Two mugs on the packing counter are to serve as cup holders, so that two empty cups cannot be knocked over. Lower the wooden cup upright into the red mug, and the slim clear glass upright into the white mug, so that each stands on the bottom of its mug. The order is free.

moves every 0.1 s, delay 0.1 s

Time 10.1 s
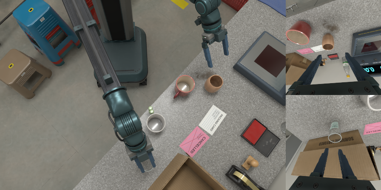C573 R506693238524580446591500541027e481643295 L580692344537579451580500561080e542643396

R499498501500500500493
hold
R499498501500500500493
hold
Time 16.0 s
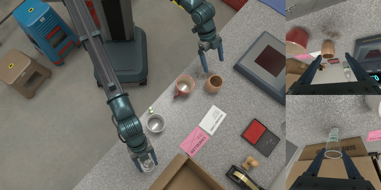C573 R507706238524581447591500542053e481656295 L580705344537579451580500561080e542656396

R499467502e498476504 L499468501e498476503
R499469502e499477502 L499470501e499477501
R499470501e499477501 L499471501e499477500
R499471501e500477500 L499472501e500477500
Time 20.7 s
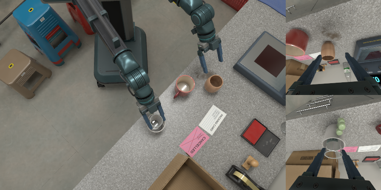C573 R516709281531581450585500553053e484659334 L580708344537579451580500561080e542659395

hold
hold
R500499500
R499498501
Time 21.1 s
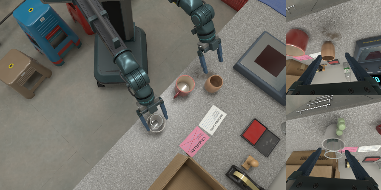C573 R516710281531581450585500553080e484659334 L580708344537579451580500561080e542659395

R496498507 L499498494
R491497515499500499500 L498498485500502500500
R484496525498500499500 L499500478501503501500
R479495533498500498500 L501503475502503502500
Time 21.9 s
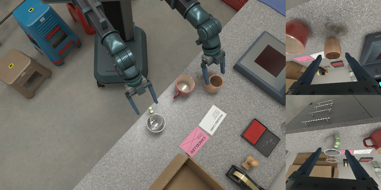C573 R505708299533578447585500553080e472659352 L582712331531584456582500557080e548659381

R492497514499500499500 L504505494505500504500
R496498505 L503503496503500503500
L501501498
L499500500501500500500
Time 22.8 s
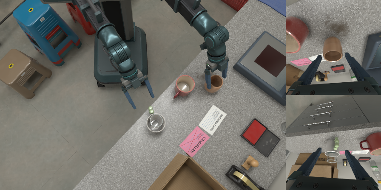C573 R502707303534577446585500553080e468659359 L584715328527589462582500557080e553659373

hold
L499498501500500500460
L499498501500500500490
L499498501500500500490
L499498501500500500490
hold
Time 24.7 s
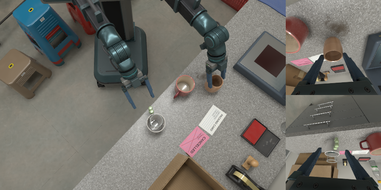C573 R502707304534577446585500553080e468659359 L584715328527589462582500557065e553659373

R498476502e499479501 L499476501e500479501
R498471502e498477503 L499470502e498477503
R499468501e498477504 L499468502e497477505
R499470501e499477502 L499469501e498477503
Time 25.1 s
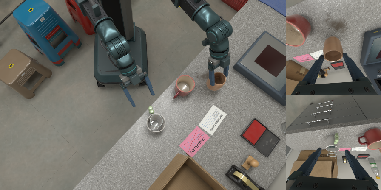C573 R502698304534576445585500553080e467651359 L584706328527588461582500557065e553651373

R499471501e499477501 L499469500e499477502
R499471501e500477501 L499470501e500477501
R499472501e500477500 L499471501e500477501
R499474501e501477499 L499472501e501477500
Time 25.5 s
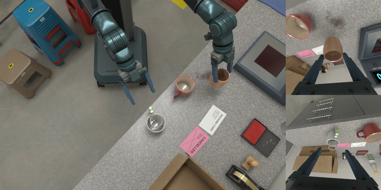C573 R502688304535576445585500553080e467641360 L584695328528588461582500557065e553641374

R499479501e502477497 L499477501e502477497
R499487501e502486498 L499486501e502486498
hold
hold
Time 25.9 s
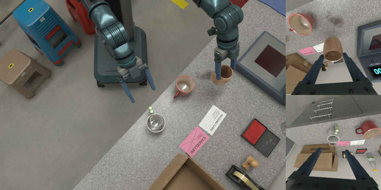C573 R502681304534577446585500553080e468633359 L584688328527589462582500557065e554633373

hold
hold
L490498500500502500500
L479498499500504500500
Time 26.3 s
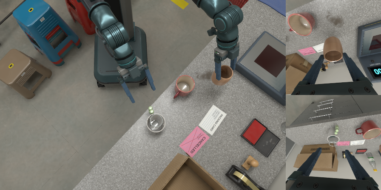C573 R502681304534577446585500553080e468633359 L584689328527589462582500557065e554633373

L466498498500505500500
L458498497499507500500
L452498496499508500500
L450498496500509500500
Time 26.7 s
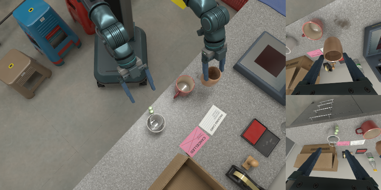C573 R502681304534577446585500553080e468633359 L570689326523589460587500550065e545633373

L454499496500508500500
L461499497500507500500
L471499498500505501500
L481498500
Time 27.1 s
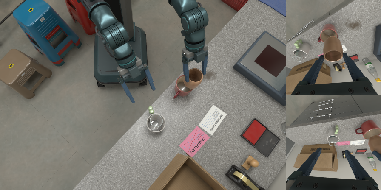C573 R502681304534577446585500553080e468633359 L552689325519589458591499541065e531633374

L490498500499501500500
L496498501
L499499501500501500500
hold
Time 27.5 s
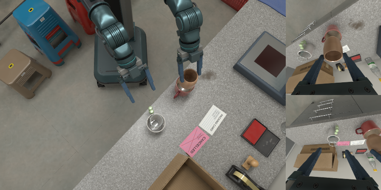C573 R502681304534577446585500553080e468633359 L549688324518588457592500539065e528633375

hold
L500498503
L501498505
hold
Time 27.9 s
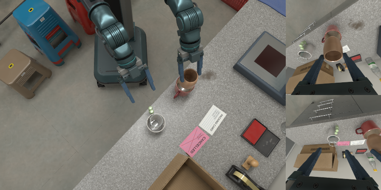C573 R502681304534577446585500553080e468633359 L549689325518589457592500539065e528633375

hold
hold
R499501501 L500501501
R499506501e500508500 L500506502e500508500
R499515501e500516500 L499514502e500516500
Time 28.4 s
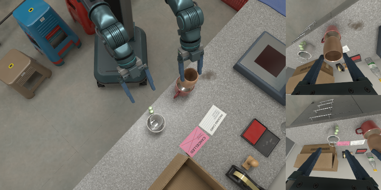C573 R502681304534577446585500553080e468633359 L549689325518589457592500539064e529633375

R499522501e501521499 L499522501e500521499
R499528501e502523497 L499527501e501523496
R500527501e502523497 L499527501e501523496
R500526501e501523498 L499526501e501523498
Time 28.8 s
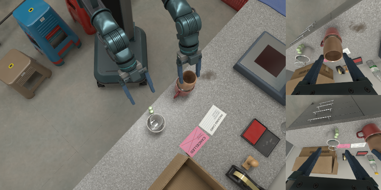C573 R502690304533578447585500553080e468641359 L549697325517589458592500539064e529641375

R499525502e501523500 L499526501e500523498
R499524502e500523500 L499525501e500523500
R499520501e498523503 L500520501e499523503
R499511501e498515502 L500511501e498515503
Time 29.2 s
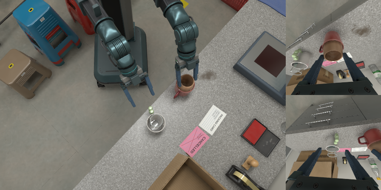C573 R502700304533578447585500553080e468651358 L549707325517589459592500539064e529651375

L499503501
hold
hold
hold
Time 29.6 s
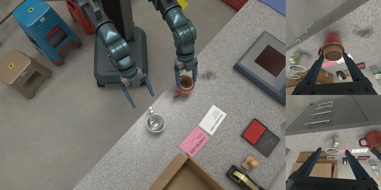C573 R502703304534577446585500553080e468655359 L549711325518589457592500539064e529655375

L499498501500500500510
L499498501500500500508
hold
hold
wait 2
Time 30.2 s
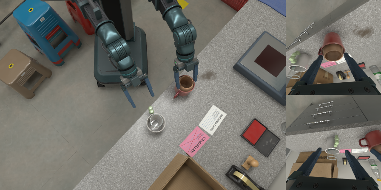C573 R502703304534577446585500553080e468655359 L549711325518589457592500539072e528655375

L499498501499500499500
L500494501495500498500
L500489502492499497500
L500486502490499496500
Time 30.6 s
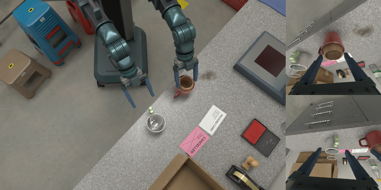C573 R502703304534577446585500553080e468655359 L549709325519587454592500539072e528655377

L499486502490500496500
L499491501494500497500
hold
L500498500
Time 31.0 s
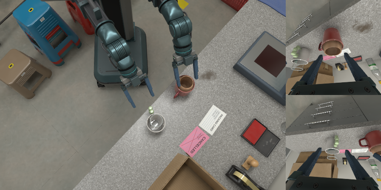C573 R502703304534577446585500553080e468655359 L549705326523580445592500539072e525655383

L500498501499500500476
hold
L499499501500500500500
hold
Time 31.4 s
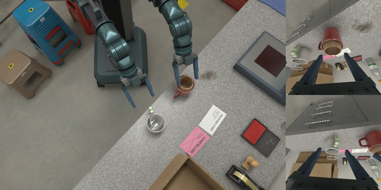C573 R502703304534577446585500553080e468655359 L550705326523580445592500539069e525655383

L499499501
hold
L499500501501500500500
L500505500504500502500
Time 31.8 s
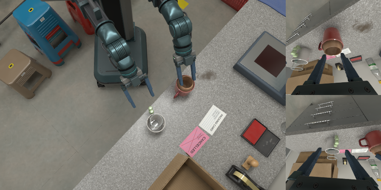C573 R502703304534577446585500553080e468655359 L549705326523580445592500539048e525655383

L500509500507500503500
L500509500508500503500
L499507500506500503500
L499505501504500502500
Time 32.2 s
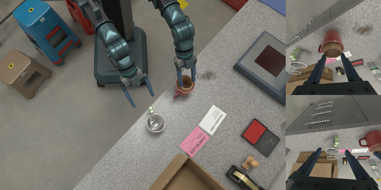C573 R502703304534577446585500553080e468655359 L549708325520586453592500539049e527655379

hold
hold
hold
L500503499503500498500
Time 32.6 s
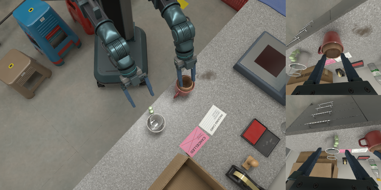C573 R502703304534577446585500553080e468655359 L550709326520587454592499539048e528655377

L500503498505500496500
L500503498502500501500
L502503499498500508500
L501502499497500510500
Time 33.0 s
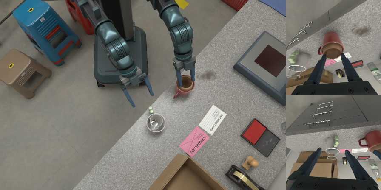C573 R502703304534577446585500553080e468655359 L549709326521587456592498540048e526655376

L499502499499500507500
L498503499502500500500
L498503499505500494500
L498502499505500493500
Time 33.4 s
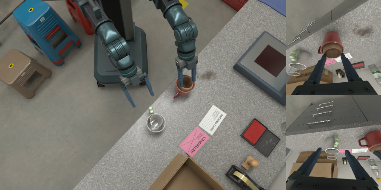C573 R502703304534577446585500553080e468655359 L550709325519587455592500540048e529655377

L499502499504500496500
L500502498501500503500
L501502499498500509500
L501502499497500510500
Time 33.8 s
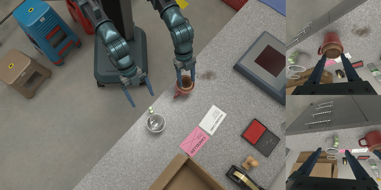C573 R502703304534577446585500553080e468655359 L549709326521588456592498540048e527655375

L500502499499500507500
L498503498503500500500
L498503498505500494500
L498503499505500494500
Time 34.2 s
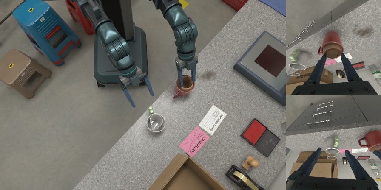C573 R502703304534577446585500553080e468655359 L550710325519588456592500540048e529655376

L499502499504500497500
L500502499501500503500
L500502498498500508500
L500502498498500509500
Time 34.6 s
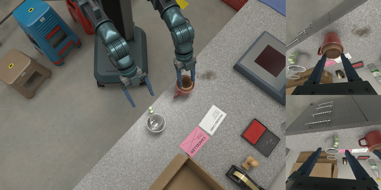C573 R502703304534577446585500553080e468655359 L550710326520588457592498540048e527655375

L500503498499500507500
L499503498501500502500
L499503498503500498500
hold
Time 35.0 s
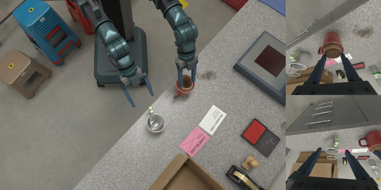C573 R502703304534577446585500553080e468655359 L550710326518588456592501539048e530655376

hold
hold
L499502499503500498500
L499502499504500496500
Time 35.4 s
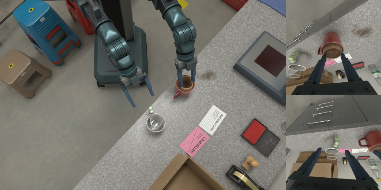C573 R502703304534577446585500553080e468655359 L550710326519588457592499540048e529655376

L499503499502500501500
L500503499499500508500
L499502499498500509500
L499503499499500507500
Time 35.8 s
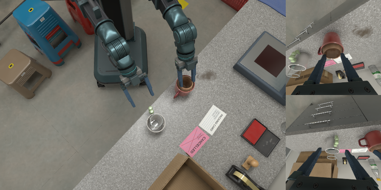C573 R502703304534577446585500553080e468655359 L550710326517588456592502540048e529655375

L498504498503500500500
L498504498505500495500
L498503499505500494500
L499503499504500497500
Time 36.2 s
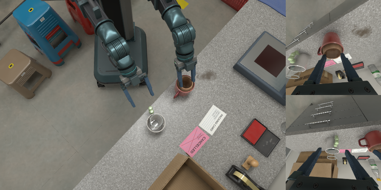C573 R502703304534577446585500553080e468655359 L550710325521588458592497540048e528655375

L500503499501500503500
L500503499498500509500
L500502499498500509500
L499503499500500507500
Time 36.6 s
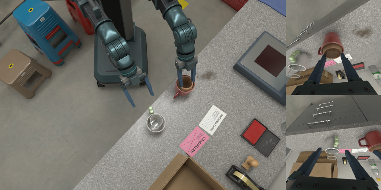C573 R502703304534577446585500553080e468655359 L550710326517588456592502540048e529655375

L499504498502500501500
L498503498503500497500
L498496499497500496500
L498489499490500497500
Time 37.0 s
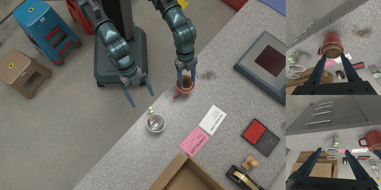C573 R502703304534577446585500553080e468655359 L550710326520588457592499540048e529655375

L499488500491500498500
L499493501496500499500
L500497501
hold
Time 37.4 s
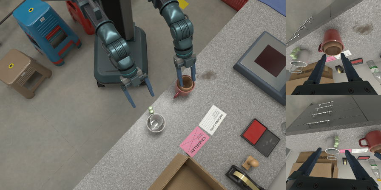C573 R502703304534577446585500553080e468655359 L549707325522583449592500540048e526655380

hold
hold
L499503501504500501500
L499508501507500503500
L500509501508500504500
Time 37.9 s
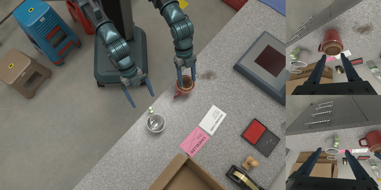C573 R502703304534577446585500553080e468655359 L550708325521584451592500540048e527655380

L500506501506500503500
L500504502504500501500
hold
hold
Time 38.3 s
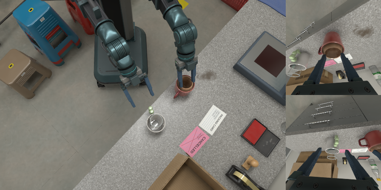C573 R502703304534577446585500553080e468655359 L550710325517588456592502540049e529655375

L500504501505500496500
L500504501506500494500
L501504501504500499500
L502504501501501506500
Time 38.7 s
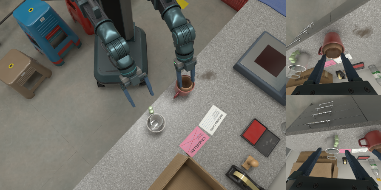C573 R501703304534577446585500553080e468655359 L549710325520589458592498540049e528655374

L502504501500501507500
L501504500501500506500
L500504499503500500500
L500504499506500495500
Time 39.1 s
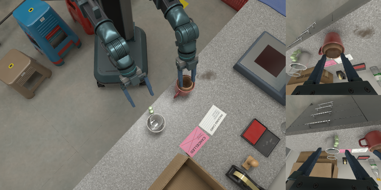C573 R501703304534577446585500553080e468655359 L550710326515589456592504539048e531655376

L500504500506500494500
L502504500505500496500
L502504500503500502500
L503504500501500507500
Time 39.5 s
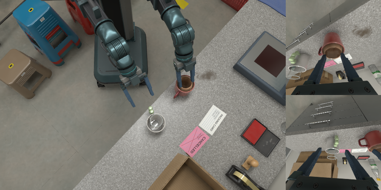C573 R501703304534577446585500553080e468655359 L549710325520589458592498540048e528655374

L502504500500500507500
L502504500501500506500
L500505499503500500500
L500505499506500495500
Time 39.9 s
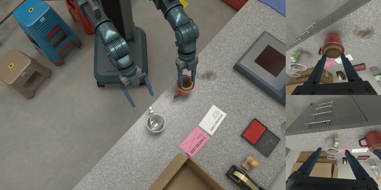C573 R501703304534577446585500553080e468655359 L550710326515589457592504539048e531655375

L500504500506500494500
L502501499500500501500
hold
hold
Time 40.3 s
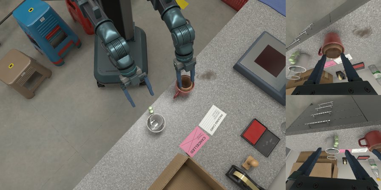C573 R502703304534577446585500553080e468655359 L549710325519589458592500539048e529655375

hold
hold
L501494499496500497500
L502488500491500495531
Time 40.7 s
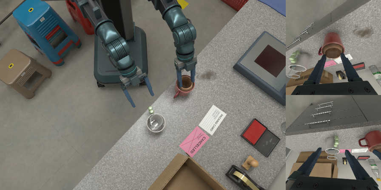C573 R502703304534577446585500553080e468655359 L549710325518589457592500539048e529655375

L508488504491498496500
L514492511496496498500
L524495517498494499500
L531495522498493499500
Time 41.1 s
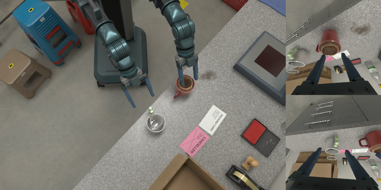C573 R502703304534577446585500553080e468655359 L553707327524583450591500542061e528655381

L538495526498491499500
L540495528498490498500
L540495528498490498500
L537495526498491498500
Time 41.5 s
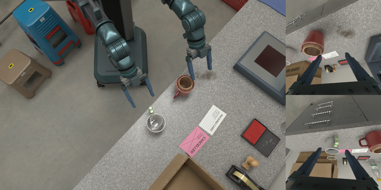C573 R502703304534577446585500553080e468655359 L568706336531581451585500552079e536655389

L530496521498493499500
L521497515499495499500
L511497508500497499500
hold
